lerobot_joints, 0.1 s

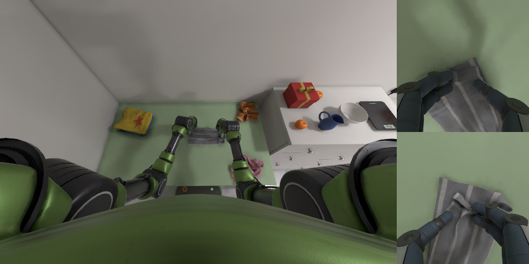R joints -7 -3 94 10 -52 165, 506 -157 810, 0 1 -100, -95 -31 -1, 31, tips 0 -24 146, 12 23 147, -12 23 147. L joints -19 4 86 11 -51 163, 526 47 809, 0 0 -100, 84 -54 0, 30, tips 0 24 146, 12 -23 146, -12 -23 146. Torso joints 699. Base. Head 0 64. Camera 95 0 1683, 43 0 -90, 0 -100 0
{"right_j1.pos": -6.6, "right_j2.pos": -3.4, "right_j3.pos": 94.5, "right_j4.pos": 9.8, "right_j5.pos": -51.7, "right_j6.pos": 165.1, "right_grip.pos": 24, "right_thumb_x.pos": 0.0, "right_thumb_y.pos": -24.4, "right_thumb_z.pos": 145.6, "right_index_x.pos": 11.5, "right_index_y.pos": 23.2, "right_index_z.pos": 146.7, "right_middle_x.pos": -11.5, "right_middle_y.pos": 23.4, "right_middle_z.pos": 146.9, "left_j1.pos": -19.4, "left_j2.pos": 4.2, "left_j3.pos": 85.9, "left_j4.pos": 11.0, "left_j5.pos": -51.3, "left_j6.pos": 162.9, "left_grip.pos": 24, "left_thumb_x.pos": 0.0, "left_thumb_y.pos": 24.2, "left_thumb_z.pos": 145.6, "left_index_x.pos": 11.5, "left_index_y.pos": -23.5, "left_index_z.pos": 146.3, "left_middle_x.pos": -11.5, "left_middle_y.pos": -22.5, "left_middle_z.pos": 146.1, "t1.pos": 699.1, "forward.pos": 0.0, "left.pos": 0.0, "turn_left.pos": 0.0, "pan.pos": 0.1, "tilt.pos": 64.2}

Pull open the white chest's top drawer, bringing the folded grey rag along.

{"right_j1.pos": -6.4, "right_j2.pos": -3.3, "right_j3.pos": 96.2, "right_j4.pos": 9.7, "right_j5.pos": -53.6, "right_j6.pos": 165.2, "right_grip.pos": 24, "right_thumb_x.pos": 0.0, "right_thumb_y.pos": -24.8, "right_thumb_z.pos": 145.5, "right_index_x.pos": 11.5, "right_index_y.pos": 24.0, "right_index_z.pos": 147.0, "right_middle_x.pos": -11.5, "right_middle_y.pos": 23.5, "right_middle_z.pos": 146.8, "left_j1.pos": -19.2, "left_j2.pos": 4.3, "left_j3.pos": 87.5, "left_j4.pos": 10.9, "left_j5.pos": -53.0, "left_j6.pos": 163.1, "left_grip.pos": 24, "left_thumb_x.pos": 0.0, "left_thumb_y.pos": 24.9, "left_thumb_z.pos": 145.1, "left_index_x.pos": 11.5, "left_index_y.pos": -23.6, "left_index_z.pos": 146.2, "left_middle_x.pos": -11.5, "left_middle_y.pos": -22.6, "left_middle_z.pos": 146.1, "t1.pos": 699.2, "forward.pos": 0.2, "left.pos": 0.0, "turn_left.pos": 0.0, "pan.pos": 0.2, "tilt.pos": 64.2}
